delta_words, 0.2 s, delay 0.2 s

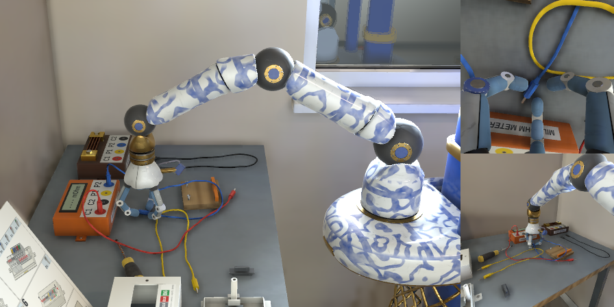R -202 827 1347, 0 100 0, -26 0 -97, 30, tips 0 -23 132, 20 12 133, -20 11 133. Base. Camera 833, 0 44 90, 100 -1 0

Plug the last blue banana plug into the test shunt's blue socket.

R right 6 down 10 near 1 tipaway 0 open 1i500500500m500500500 B500500500
